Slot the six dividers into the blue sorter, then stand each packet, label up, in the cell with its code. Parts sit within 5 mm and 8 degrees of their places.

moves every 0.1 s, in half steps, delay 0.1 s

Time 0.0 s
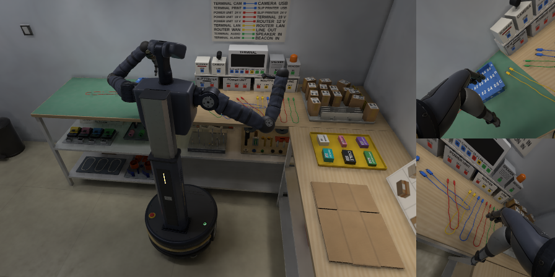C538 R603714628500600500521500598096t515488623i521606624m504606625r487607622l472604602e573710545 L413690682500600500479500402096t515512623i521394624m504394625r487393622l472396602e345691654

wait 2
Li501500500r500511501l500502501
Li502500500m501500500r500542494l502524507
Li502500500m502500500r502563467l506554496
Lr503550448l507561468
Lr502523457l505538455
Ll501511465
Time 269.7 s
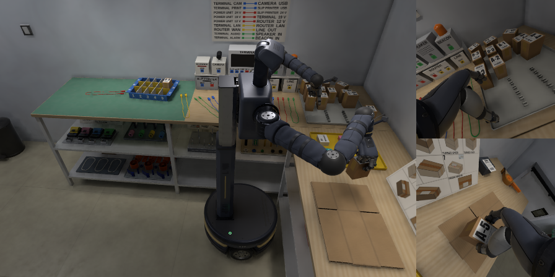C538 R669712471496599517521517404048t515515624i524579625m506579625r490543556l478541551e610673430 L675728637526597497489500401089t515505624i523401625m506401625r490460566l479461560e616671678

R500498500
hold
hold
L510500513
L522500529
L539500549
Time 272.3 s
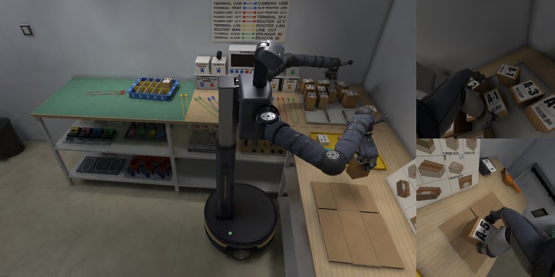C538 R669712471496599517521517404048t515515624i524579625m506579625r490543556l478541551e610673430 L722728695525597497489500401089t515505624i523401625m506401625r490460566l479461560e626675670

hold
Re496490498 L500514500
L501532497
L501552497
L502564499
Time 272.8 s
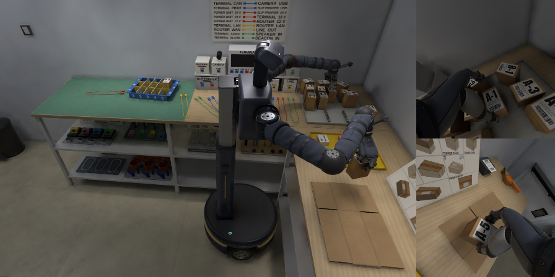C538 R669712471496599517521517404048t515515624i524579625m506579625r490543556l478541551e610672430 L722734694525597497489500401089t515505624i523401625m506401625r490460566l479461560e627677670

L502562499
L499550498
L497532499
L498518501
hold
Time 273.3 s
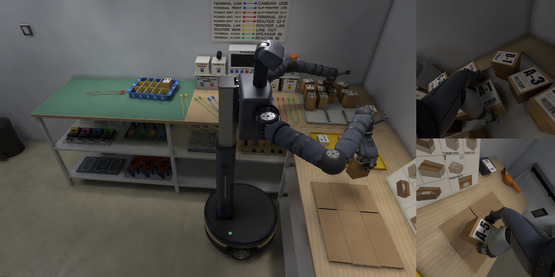C538 R669712471496599517521517404048t515515624i524579625m506579625r490543556l478541551e610672430 L723746694526597497489500401089t515505624i523401625m506401625r490460566l479461560e628682668

L500502500
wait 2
Lt500496500i500504500m500504500
Lt500495500i500505500m500505500
Lm500505500
Lt500496500i500504500m500505500
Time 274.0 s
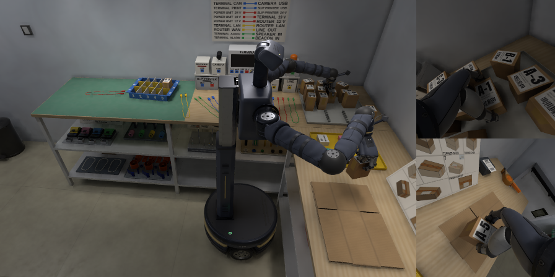C538 R669712471496599517521517404048t515515624i524579625m506579625r490543556l478541551e610672430 L723746694526597497489500401080t515501625i523406625m506405625r490460566l479461560e628683668

Lt500496500i500505500m500505500
Lt500501500m500500501
Lt500494500i500501500m500502500
Lt500483501i500505501m500507500r500500498l500500498
Lt501473500i500510501m500512499r500500497l501500497
Lt501474500i499512501m500513499
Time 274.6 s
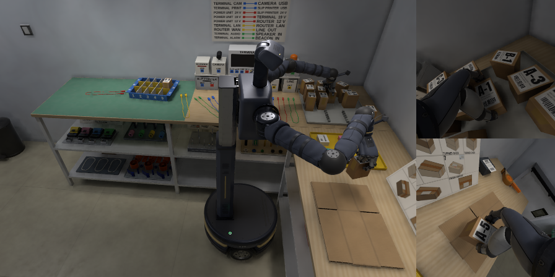C538 R669712471496599517521517404048t515515624i524579625m506579625r490543556l478541551e610672430 L723746694526597497489500401074t515497625i524408626m506408626r490460564l479461558e628683668

Lt501475499i499513500m500514498r500500497l501499497
Lr500500497
Rt503525495 Ll500500498
Lr500500497l500500498
L500496500
L500488500r500499497l500499498
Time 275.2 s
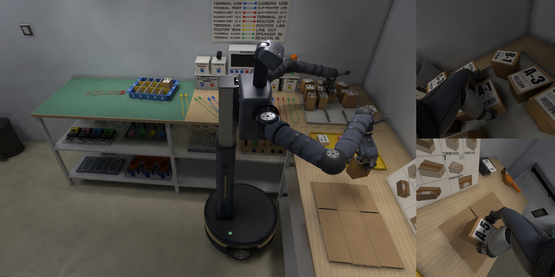C538 R669712471496599517521517404048t516515624i524579625m506579625r490543556l478541551e610672430 L723746694526597497489500401073t515497625i523409625m507409625r490460560l479460554e628683668

L500476500
L498456501
L497436499t502475499r499499499l500499499
Re501500502 L499418498e492460507
L498408497
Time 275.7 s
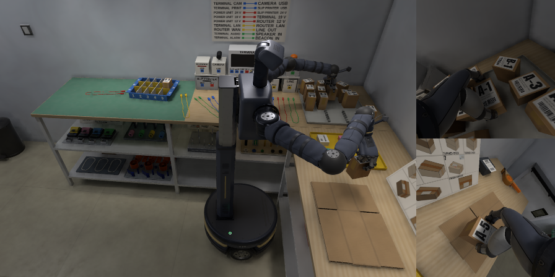C538 R669712471496599517521517404048t516515624i524579625m506579625r490543556l478541551e610672430 L723735694526597497489500401073t515497625i523409625m507409625r490459557l478459552e627677670

L491412489m499513499r500499499l500499499
L479426477
L462446457
L447464441
L437478428e458482530
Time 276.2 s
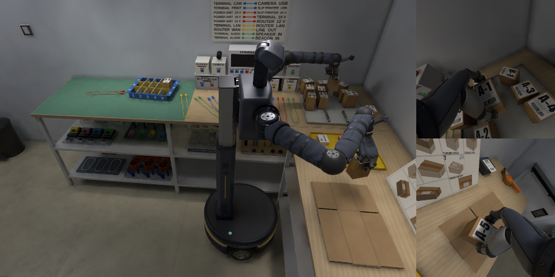C538 R669712471496599517521517404048t516515624i524579625m506579625r490543556l478541551e610672430 L717717687526597497489500401073t516497625i523409625m506409625r490458556l478458551e620670675

Rt501525495m500487497 L433484421
L431488418
L432490419t500475499
L434492423
L440492429
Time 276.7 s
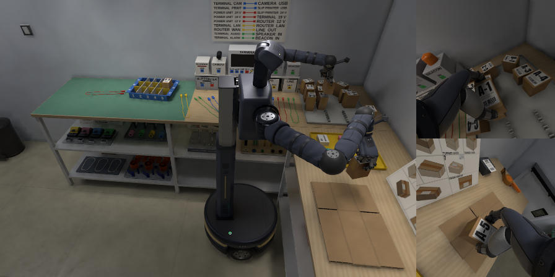C538 R669712471496599517521517404048t516515624i524579625m507579625r490543556l478541551e610672430 L700713667526596498489501401073t515497625i523409625m506409625r490458556l478458551e612668680

L452494445
L470496462
L486498481
hold
hold
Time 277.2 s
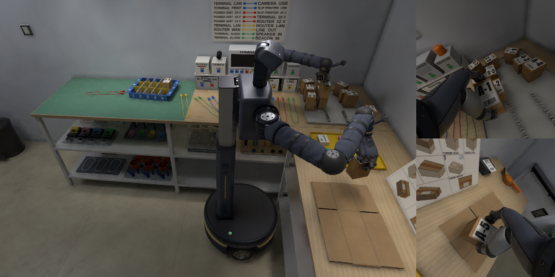C538 R669712471496599517521517404048t516515624i524579625m507579625r490543556l478541551e610672430 L691712656526597497490500401073t515497625i523409625m506409625r490458556l478458551e611668681

hold
hold
B497500500
B492500500
B485500500
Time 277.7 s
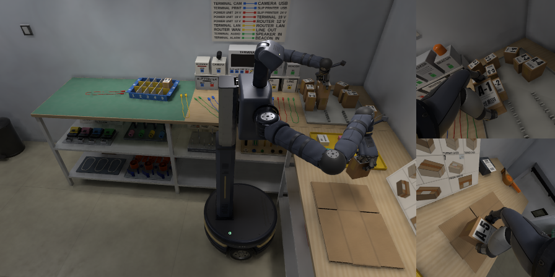C538 R668712471496599517521517404048t516515624i524579625m507579625r490543556l478541551e609672430 L690712656525597497489500401073t515497625i523409625m506409625r490458556l478458551e610668681

B479500500
B473500500
B468500500
Rt500525495 B463500500
B457500500
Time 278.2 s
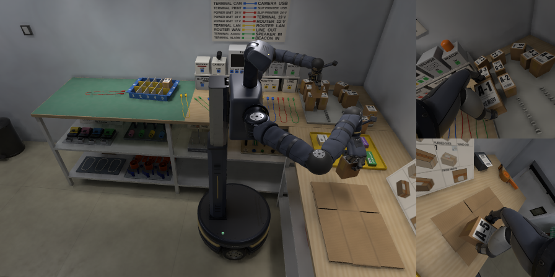C538 R653712472496599517521517404048t516515624i524579625m507579625r490543556l478541551e594672431 L675712657525597497489500401073t515497625i523409625m506409625r490458556l478458551e595668681

B452500499
B447500499
B443500500
B439500500
B436500500
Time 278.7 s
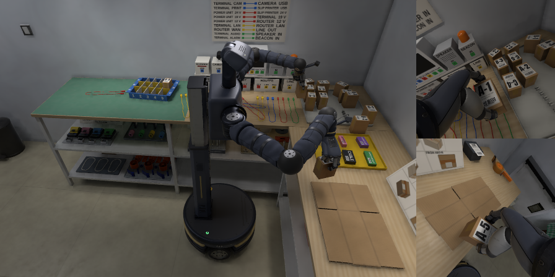C538 R624712473496599517521517404048t515515624i524579625m507579625r490543556l478541551e565672432 L646712658525597497489500401073t515497625i523409625m506409625r490458556l478458551e567668683

B433500500
B430500500
B428500500
B426500500
B425500500
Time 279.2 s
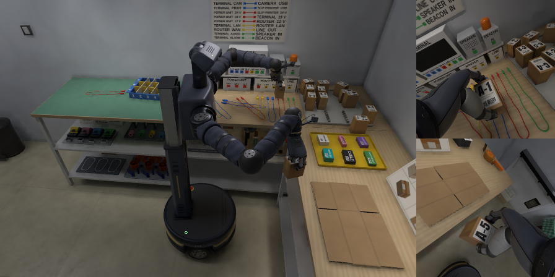C538 R587712474496599517521517404048t515515624i524579625m507579625r490543556l478541551e528672434 L609712660525597497489500401073t515497625i523409625m506409625r490458556l478458551e529668684

B425500500
B425500500
Rt503525495 B425500500
B425500499
B427500499
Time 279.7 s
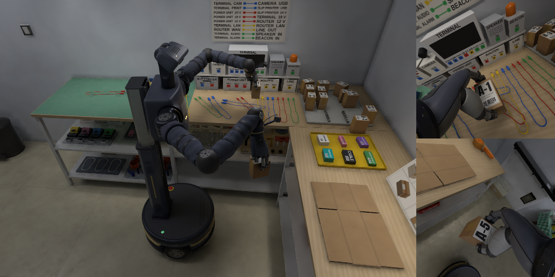C538 R546712476496599517521517404048t515515624i524579625m507579625r490543556l478541551e488672435 L569712661525597497489500401073t515497625i523409625m506409625r490458556l478458551e489668686

B429500500
L500498500 B431500500
B434500500
B437500500
B441500500
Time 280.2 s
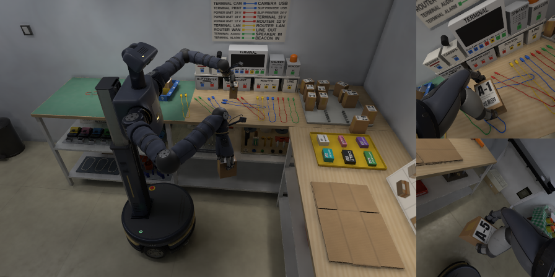C538 R510712477497599517521517404048t516515624i524579625m507579625r490543556l478541551e451672437 L532712663526597497489500401073t515497625i523409625m506409625r490458556l478458551e453668687

B445500500
B450500500
B454500500
Lt500476498m501513499 B459500500
B465500500
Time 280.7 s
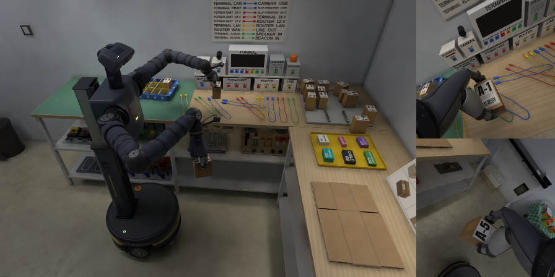C538 R484712479497599517521517404048t516515624i524579625m507579625r490543556l478541551e425672438 L506712664526597497489500401073t515497625i523409625m506409625r490458556l478458551e427668689

B470500500
B476500500
B482500500
B488500500
hold
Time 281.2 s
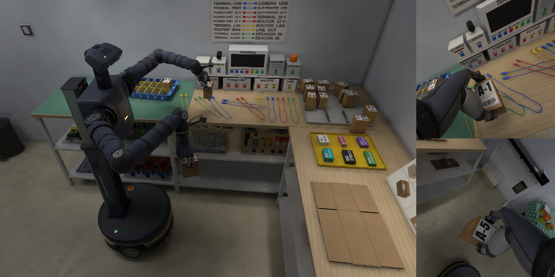C538 R472712479497599517521517404048t516515624i524579625m507579625r490543556l478541551e413672439 L494711664526597497489500401073t514497624i524409625m507409625r490458556l478458551e415668689

B499500501
Lt502475499 B500500505
B500500510
B500500515
B500500520
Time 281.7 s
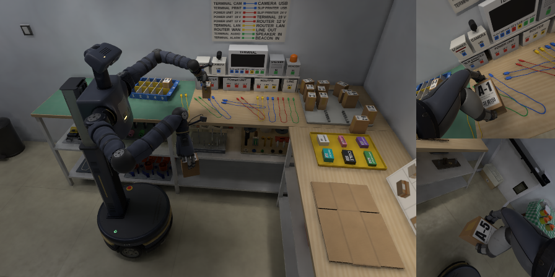C538 R474712482496599517523517404048t516515624i524579625m507579625r490543556l478541551e416672440 L492712668525597498492500400073t514497624i524409625m507409625r490458556l478458551e412668691

B500500524
L498500501 B500500529
R501500502 Lt503475499m499513499 B500500533
B500500538
L497498502 B500500541
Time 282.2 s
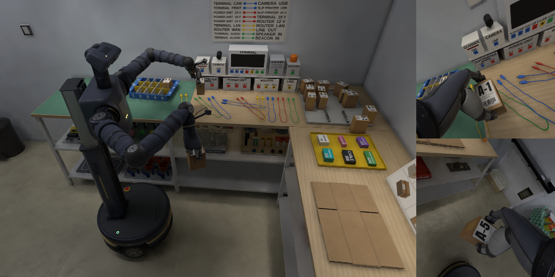C538 R483712496494599516534517407048t516515624i524579625m507579625r490543556l478541551e430672448 L479712683526597501503500400073t515498624i523409625m506409625r490458556l478458551e397668697

B500500546
R500498500 B500500550
B500500554
B500500557
R498498501 L498498501 B500500561
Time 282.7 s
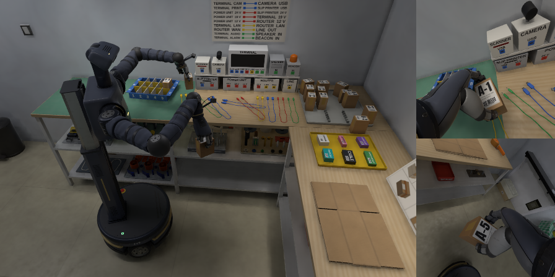C538 R493712522491599515550517415048t516515624i524579625m507579625r490543556l478541551e450672465 L455712705525597505521500402073t516498624i523409625m506409625r490458556l478458551e371668703

B500500564
R498498501 B500500568
B500500571
B500500573
B500500575
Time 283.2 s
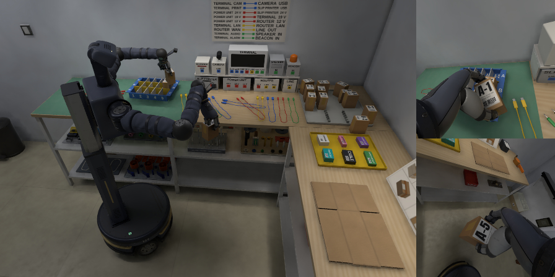C538 R499712559488599512570517431048t516515624i524579625m507579625r490543556l478541551e472672493 L416712726523597511545500411073t516498624i523409625m506409625r490458556l478458551e336668703

L497498499 B500500578
B500500581
B500500583
R498498501 B500500584
Lt500475499m500512499 B500500586
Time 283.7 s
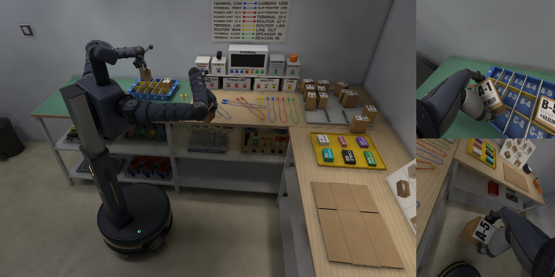C538 R494712603485599508587517455048t516515624i524579625m507579625r490543556l478541551e487672532 L365712738518597518570500428073t516498624i523409625m506409625r490458556l478458551e295668692

B500500587
B500500588
B500500589
B500500590
B500500590
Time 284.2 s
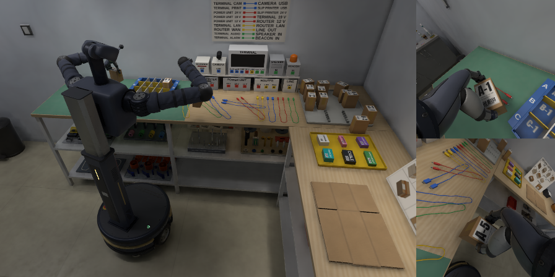C538 R474712646483599502597517485048t516515624i524579625m507579625r490543556l478541551e491672577 L308712733512597523589500454073t515498624i523409625m506409625r490458556l478458551e257668667

B500500589
L499498498 B500500589
B500500589
B500500588
B500500587
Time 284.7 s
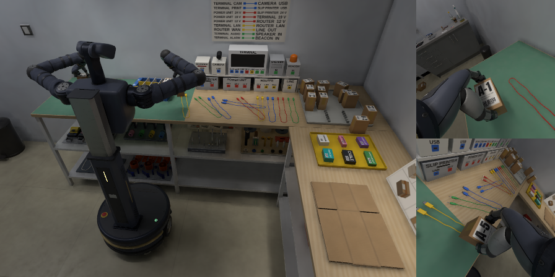C538 R440712681483599497597517517048t516515624i524579625m507579625r490543556l478541551e479672621 L256712709504597525599500486073t515498624i523409625m506409625r490458556l478458551e229668631

B500500586
B500500584
Rt501525495m500487496 B500500582
B500500580
B500500578
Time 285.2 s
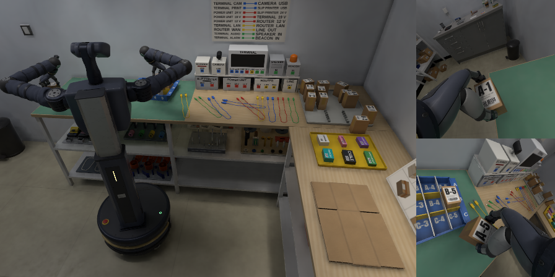C538 R400712703485599492587517546048t515515624i524579625m507579625r490543556l478541551e455672657 L216712673496597525599500516073t515498624i523409625m506409625r490458556l478458551e214668590

B500500575
B500500572
B500500570
B500500567
B500500563
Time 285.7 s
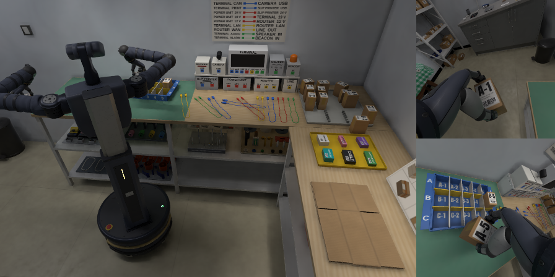C538 R362712710488599488572517567048t515515624i524579625m507579625r490543556l478541551e427672681 L192712633489597523591500542073t515498624i523409625m506409625r490458556l478458551e212668553

R502498499 L501498502 B500500559
B500500556
R503500501 B500500553
R503500501 B500500549
B500500544
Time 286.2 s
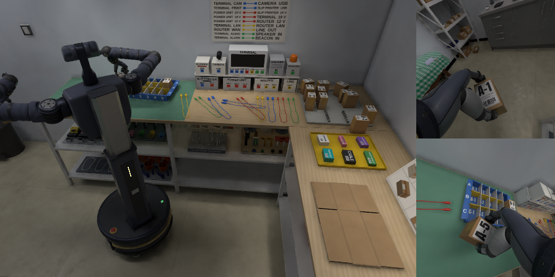C538 R332712710490599486557517581048t515515624i524579625m507579625r490543556l478541551e402672694 L181712600485597521580500559073t515498624i523409625m506409625r490458556l478458551e217668525

B500500540
L503498501 B500500536
R503498501 B500500531
B500500526
B500500522
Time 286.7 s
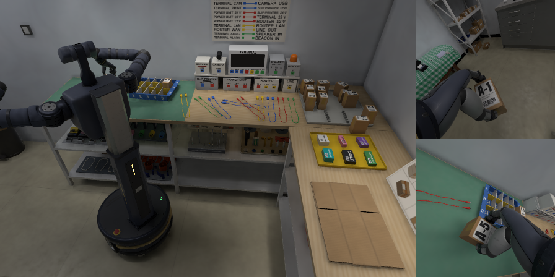C538 R314712706492599485546517587048t515515624i524579625m507579625r490543556l478541551e385672699 L178712578482597519572500569073t515498624i523409625m506409625r490458556l478458551e223668508

L501498502t502475499 B500500518
R504500500 B500500513
L501500502 B500500508
hold
R500498500
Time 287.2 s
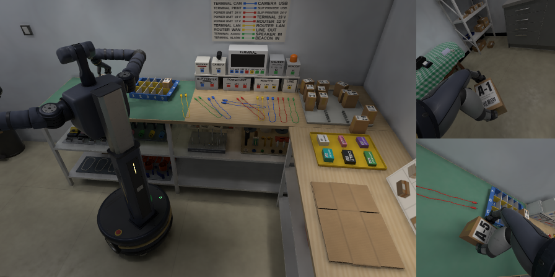C538 R309712704493599485542517589048t515515624i524579625m507579625r490543556l478541551e380672700 L178712571482597518569500572073t515498624i523409625m506409625r490458556l478458551e226668503

hold
hold
hold
R514498508500504500500
R531500516500510500500
R554500528500518500500e548494494
